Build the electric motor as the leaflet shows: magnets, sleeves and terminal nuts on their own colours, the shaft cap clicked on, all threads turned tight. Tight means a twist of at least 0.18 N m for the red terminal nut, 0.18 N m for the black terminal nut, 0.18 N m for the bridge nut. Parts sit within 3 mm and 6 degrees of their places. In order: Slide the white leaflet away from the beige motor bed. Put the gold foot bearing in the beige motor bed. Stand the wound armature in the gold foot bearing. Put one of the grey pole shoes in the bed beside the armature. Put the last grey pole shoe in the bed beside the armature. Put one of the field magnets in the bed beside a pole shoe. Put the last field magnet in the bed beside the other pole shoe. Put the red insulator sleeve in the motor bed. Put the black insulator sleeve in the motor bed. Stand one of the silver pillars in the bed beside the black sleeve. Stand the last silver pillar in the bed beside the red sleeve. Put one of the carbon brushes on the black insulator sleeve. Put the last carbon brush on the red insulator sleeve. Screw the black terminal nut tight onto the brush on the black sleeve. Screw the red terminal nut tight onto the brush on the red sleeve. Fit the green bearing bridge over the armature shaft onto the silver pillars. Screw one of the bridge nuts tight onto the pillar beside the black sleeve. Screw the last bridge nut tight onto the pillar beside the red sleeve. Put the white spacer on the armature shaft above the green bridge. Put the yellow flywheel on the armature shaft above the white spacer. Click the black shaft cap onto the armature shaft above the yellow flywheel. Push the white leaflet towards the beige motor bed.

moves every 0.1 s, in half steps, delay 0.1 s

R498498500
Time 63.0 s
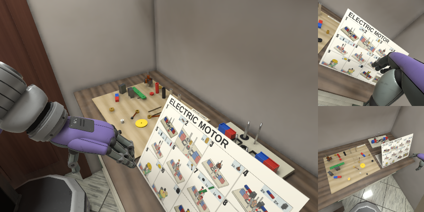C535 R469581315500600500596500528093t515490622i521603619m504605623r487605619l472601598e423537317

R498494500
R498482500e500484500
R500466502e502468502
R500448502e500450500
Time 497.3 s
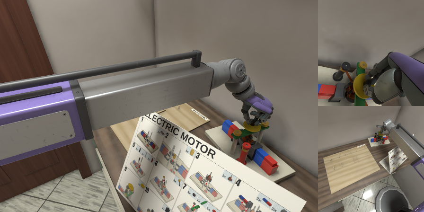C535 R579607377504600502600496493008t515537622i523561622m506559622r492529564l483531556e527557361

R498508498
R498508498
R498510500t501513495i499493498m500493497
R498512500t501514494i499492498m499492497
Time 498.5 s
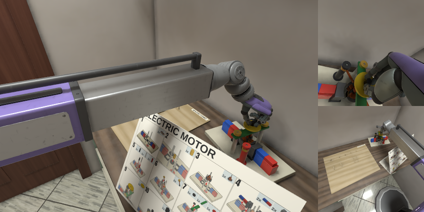C535 R579609377504600503600496493006t515538621i524561622m505558622r492529564l483531556e527558361

hold
R498494498t501509497i498493499m501496499
hold
R498496498
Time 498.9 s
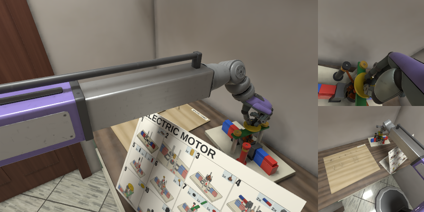C535 R579608377504600502600497493007t515538621i524561622m506558622r492529564l483531556e527558362

hold
Rt500505498i499497499m500498499r500500499
R498496498500498500500t500501500i500501500m500501500r500500501
Rt501500500r499500500
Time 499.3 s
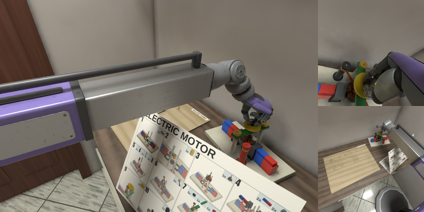C535 R579608377504600502600497493008t515537622i524561623m506558623r492529564l483531556e527557361

Rt500499500i500501500m500501500r500500499
Ri500501500m500501500r500500499
Rt500499499i500501500
Rt500495499i500505500m500506499r500500501l500500501
Rt500492500i500507500m500510499r500500504l499500502
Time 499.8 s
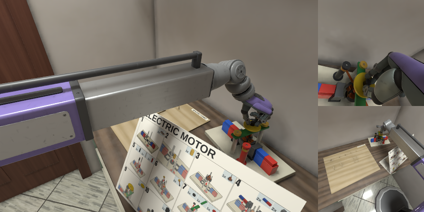C535 R579608377504600502600497494012t515535622i524563623m506561623r492529565l483531556e527557361

Ri500505500m500507500r499502509l499500508
Ri500501499l500499508
Rr499502507l500501509
R498496500m500499500r500501503l500501504
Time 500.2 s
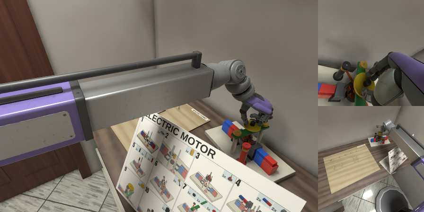C535 R579608377504600502600497494026t515528622i524569623m506569623r492530573l483531563e527557361

R498482500r500501503l500501503
R498466498l500501502
R500458498l500501502
R500464498l500501502
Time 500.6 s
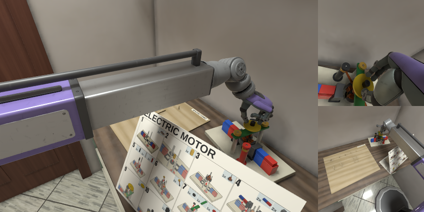C535 R579605377504600502600497494026t515527622i524568623m506568623r491531577l482532568e527555361

R498478498l500500502
R498488498l500500502
hold
hold
